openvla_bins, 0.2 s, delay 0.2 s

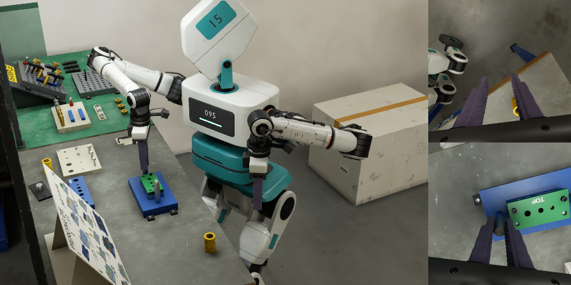R -245 77 1955, 1 86 51, -2 51 -86, 19. L 128 172 1629, 2 87 50, -12 50 -86, 39. Base. Camera 1994, -2 -86 -51

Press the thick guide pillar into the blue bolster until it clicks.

128 119 122 128 128 128 0 128 128 128 128 128 128 79 128 128 128
